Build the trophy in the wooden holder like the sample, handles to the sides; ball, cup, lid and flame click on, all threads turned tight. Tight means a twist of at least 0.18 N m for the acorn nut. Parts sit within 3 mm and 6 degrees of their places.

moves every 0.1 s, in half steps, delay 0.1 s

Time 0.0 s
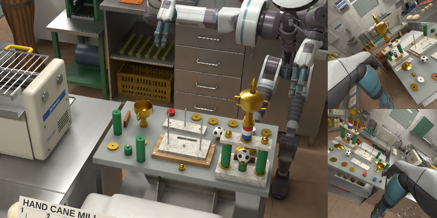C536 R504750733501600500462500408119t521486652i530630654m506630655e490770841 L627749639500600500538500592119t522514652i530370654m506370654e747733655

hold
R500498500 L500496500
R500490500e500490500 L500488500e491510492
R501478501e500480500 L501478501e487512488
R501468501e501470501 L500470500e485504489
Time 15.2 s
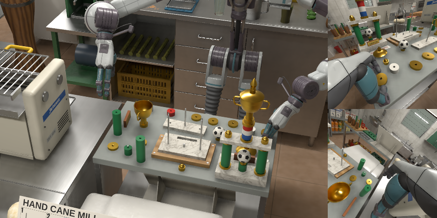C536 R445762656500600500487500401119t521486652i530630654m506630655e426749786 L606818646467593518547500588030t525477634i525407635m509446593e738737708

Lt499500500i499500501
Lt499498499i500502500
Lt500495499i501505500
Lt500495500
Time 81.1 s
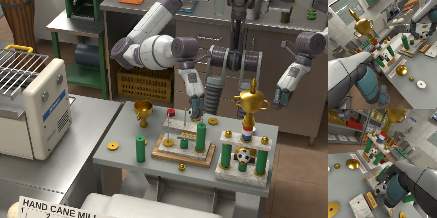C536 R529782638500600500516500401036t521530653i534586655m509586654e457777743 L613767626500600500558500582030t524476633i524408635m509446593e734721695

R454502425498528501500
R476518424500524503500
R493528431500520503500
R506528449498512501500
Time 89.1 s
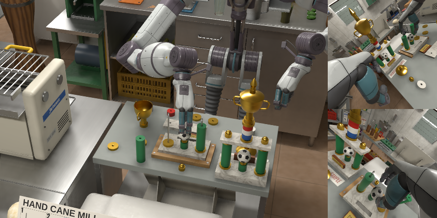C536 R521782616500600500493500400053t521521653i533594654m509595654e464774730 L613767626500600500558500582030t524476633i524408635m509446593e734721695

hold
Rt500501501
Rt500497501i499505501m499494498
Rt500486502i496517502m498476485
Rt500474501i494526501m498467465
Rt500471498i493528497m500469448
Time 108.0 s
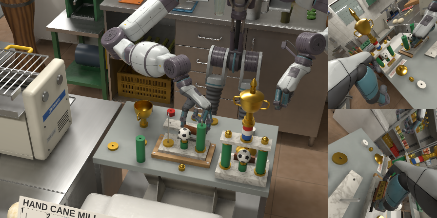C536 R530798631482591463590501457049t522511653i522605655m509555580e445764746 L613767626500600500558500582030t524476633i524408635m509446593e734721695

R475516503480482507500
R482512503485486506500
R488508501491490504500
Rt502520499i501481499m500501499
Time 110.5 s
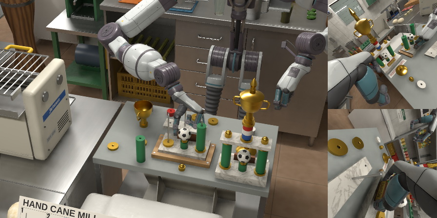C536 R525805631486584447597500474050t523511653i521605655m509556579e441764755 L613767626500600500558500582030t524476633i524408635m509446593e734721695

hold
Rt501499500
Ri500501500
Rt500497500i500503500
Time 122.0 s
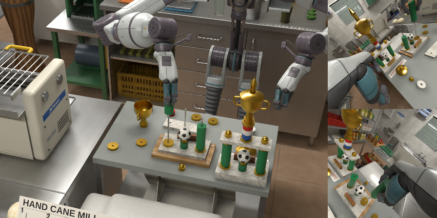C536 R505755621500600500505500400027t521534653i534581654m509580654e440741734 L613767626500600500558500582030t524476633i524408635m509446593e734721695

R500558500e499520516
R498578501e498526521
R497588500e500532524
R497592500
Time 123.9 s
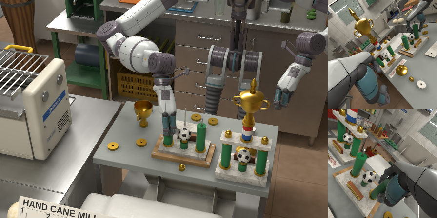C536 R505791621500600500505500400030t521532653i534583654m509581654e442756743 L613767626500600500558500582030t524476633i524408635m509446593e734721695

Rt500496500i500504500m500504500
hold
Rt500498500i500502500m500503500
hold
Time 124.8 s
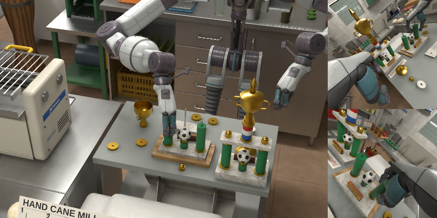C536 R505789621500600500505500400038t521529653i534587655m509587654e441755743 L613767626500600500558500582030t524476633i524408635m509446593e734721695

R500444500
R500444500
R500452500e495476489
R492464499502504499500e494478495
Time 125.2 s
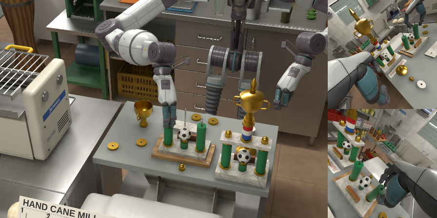C536 R505778621500600500505500400039t521529653i534587655m509587654e441752741 L613767626500600500558500582030t524476633i524408635m509446593e734721695

R475474493499508496500
R457484494500512493500
R437490498500514490500
R436494503500514490500
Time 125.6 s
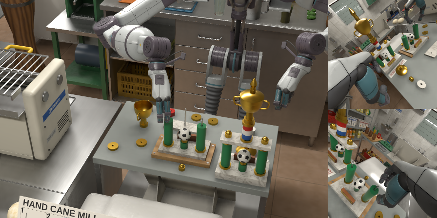C536 R499773620503600500498500400039t521529653i534587655m509587654e439748741 L613767626500600500558500582030t524476633i524408635m509446593e734721695

R448502510500512493500
R467508509499508496500
R488504504499504498500
hold
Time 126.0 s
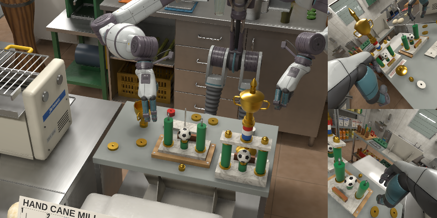C536 R489774622509600499491500400039t521529653i534587655m509587654e436748748 L613767626500600500558500582030t524476633i524408635m509446593e734721695

hold
hold
Rt500499501i499502501m500499500
Rt500490502i497512502m499491495
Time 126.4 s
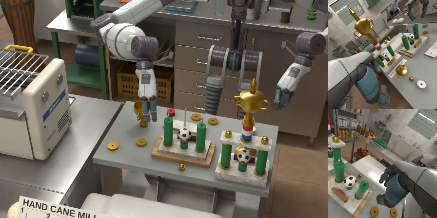C536 R489774621508600499491500400039t521528653i534588655m509587654e436748748 L613767626500600500558500582030t524476633i524408635m509446593e734721695

Rt500475502i494527502m498477475
Rt501467500i494534499m499470452
Rt500469497i491527496m500480451
Ri493514496m501494472
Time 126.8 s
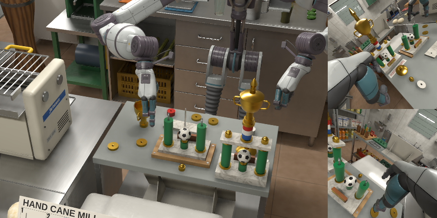C536 R489774621508600499491500400070t521499655i528621656m507557615e436748748 L613767626500600500558500582030t524476633i524408635m509446593e734721695

Rt500492498m501498490
Rm500499494
hold
R497504500t500503501i499497501m500500497
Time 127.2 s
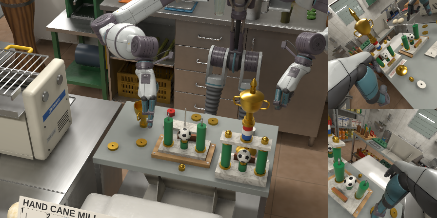C536 R489774621508600499491500400085t521487652i522629653m508554595e436748748 L613767626500600500558500582030t524476633i524408635m509446593e734721695

R491508501500502497500t500506501i499493501
R484514502500506497500t500509501i500490501
R478518501499508496500t500510500i500490500
R474522501498510494500t500510500i500491500
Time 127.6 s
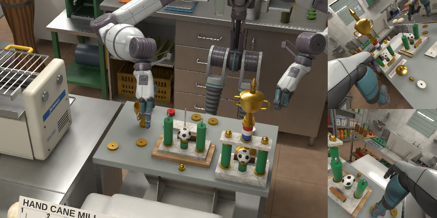C536 R487776622510600499488500401072t521495653i521619654m508554593e435748749 L613767626500600500558500582030t524476633i524408635m509446593e734721695

R468526503498510494500t500510500i500491500
R463530504498512494500t500510500i500490500
R459536504499514491500t500510499i500489495
R458538503499514491500t500510494i501489490e490506531
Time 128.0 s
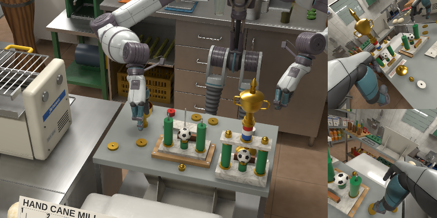C536 R480782622515599497480500402052t521508653i521606654m508554593e434750754 L613767626500600500558500582030t524476633i524408635m509446593e734721695

R458538503497516492500t502511486i503491485
R458536503497516492500t502510483i501497492
R456536504496514491500t501504489i501497492
R456536504496514491500t500504494i501497495
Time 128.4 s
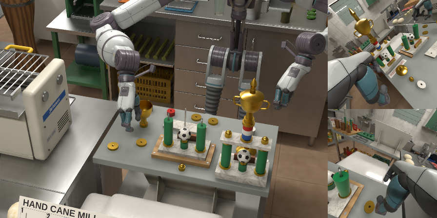C536 R471790623521598493469500405033t524522638i523595640m508554593e433752760 L613767626500600500558500582030t524476633i524408635m509446593e734721695

R457538506497514492500t501501498i501498497
R458538503495516493500
R458536503495516493500t501499499
R461536503495514493500t500499500
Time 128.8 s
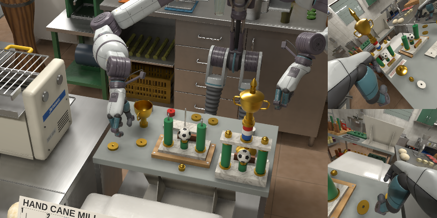C536 R462798623526596488458500409030t524524634i524593636m508554593e432755766 L613767626500600500558500582030t524476633i524408635m509446593e734721695

R463532504495512493500
R468530503495512493500
R470524502497510495500
R477522502498508497500
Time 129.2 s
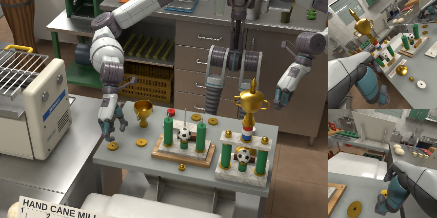C536 R454804624529594483450500413030t524523634i524593636m508554593e432757770 L613767626500600500558500582030t524476633i524408635m509446593e734721695

R481518501498508497500
R486514500498506497500
R490510503499504498500
R494506502
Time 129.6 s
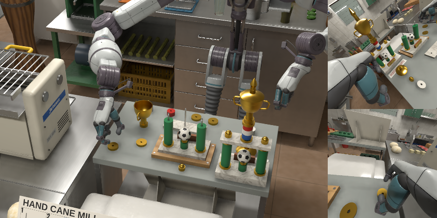C536 R450808624531593480446500416030t524523634i524593636m508554593e433759772 L613767626500600500558500582030t524476633i524408635m509446593e734721695

hold
R499500498
hold
hold
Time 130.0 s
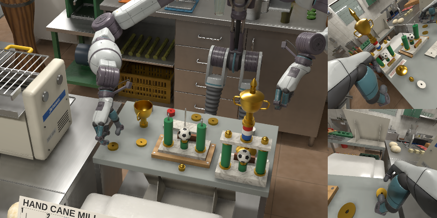C536 R450808624531593480446500416030t524523634i524593636m508554593e433759772 L613767626500600500558500582030t524476633i524408635m509446593e734721695

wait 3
R501516502
R502532503e502506503
R502546503e505510504
R498544501e507514503
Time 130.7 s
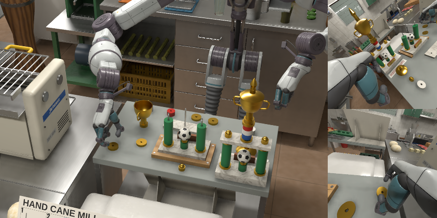C536 R450812624531593480446500416030t524523634i524593636m508554593e433760773 L613767626500600500558500582030t524476633i524408635m509446593e734721695

R500538500e508514501
R500526500e506510501
R499508498
hold
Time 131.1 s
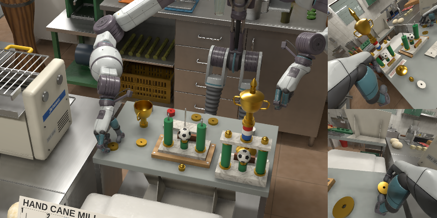C536 R450819624531593480446500416030t524523634i525593636m508554593e435762773 L613767626500600500558500582030t524476633i524408635m509446593e734721695

Rt499500500
hold
Rt499502499i500499499
Rt499505499i500495499
hold
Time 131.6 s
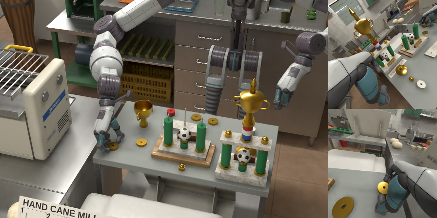C536 R450819624531593480446500416029t524524633i525592635m508554593e435762773 L613767626500600500558500582030t524476633i524408635m509446593e734721695

Rt500504500i501495500
Rt500504500i501495500
Ri501495500
Rt500499500i500499500
Rt500501500i500498499m500500498
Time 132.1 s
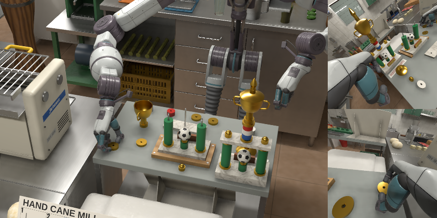C536 R450819624531593480446500416022t525528633i526586635m508554593e435762773 L613767626500600500558500582030t524476633i524408635m509446593e734721695

Rt500504499i500497498m500499496
hold
R500502500t500505499i501494499m500500496
R500492500m500500496
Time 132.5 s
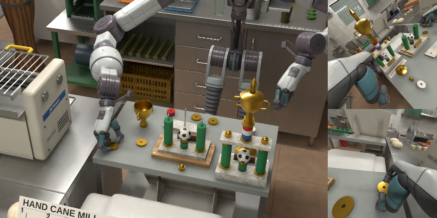C536 R450820624531593480446500416020t525529633i525586634m508553589e435762773 L613767626500600500558500582030t524476633i524408635m509446593e734721695

R500478500m500500496
R502458499499498498500i500495499m500500496
R507442500500494500500t499502499i500497499m501500496
R520426501500488500500t499501499m500501497
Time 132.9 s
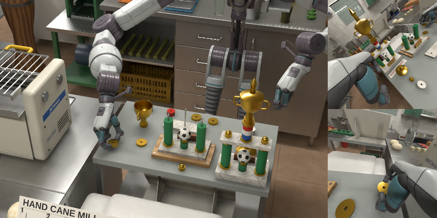C536 R450813624531593480446500416020t525529633i525586635m508554584e434761773 L613767626500600500558500582030t524476633i524408635m509446593e734721695

R530414498500486500500
R540406498500484500500m500501500e485464486
R548408498502484499500t500502499e487466482
R552410497502484499500e492472479
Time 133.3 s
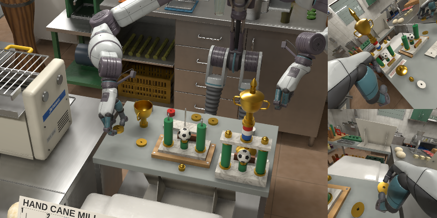C536 R457794624533593483456499410021t524529633i525586635m509555582e431754771 L613767626500600500558500582030t524476633i524408635m509446593e734721695

R559416497502484499500e496480473
R567418497500484500500t500503499i501495498m500500499e498482470
R572428498500484500500m500501498
R581438497502484499500m500501497
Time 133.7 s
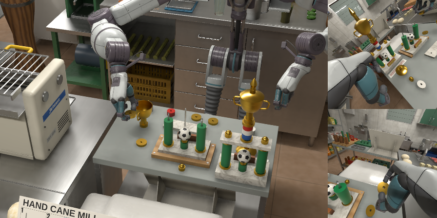C536 R471777624534593487466499406021t525529633i525586635m509555582e430749766 L613767626500600500558500582030t524476633i524408635m509446593e734721695

R589452494502484499500t500502499i501496499
R596474493502484499500t499501499i500497499m500500501
R597492492500484500500m500499503
R586506490499486498500t500501499
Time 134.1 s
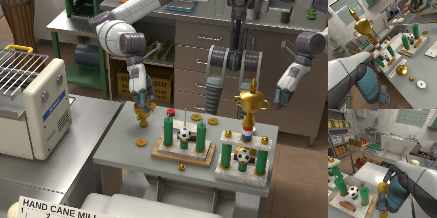C536 R490768623535593492477500403021t524529633i525586635m509556580e432749757 L613767626500600500558500582030t524476633i524408635m509446593e734721695

R572514491500490497500m500499502
R550514494502494499500e514508478
R534510496
R516504498
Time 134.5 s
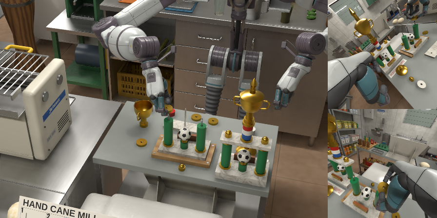C536 R504770621536593494484500401021t525529633i525586635m509554583e437753750 L613767626500600500558500582030t524476633i524408635m509446593e734721695

R506504501499500498500
hold
hold
R500502500
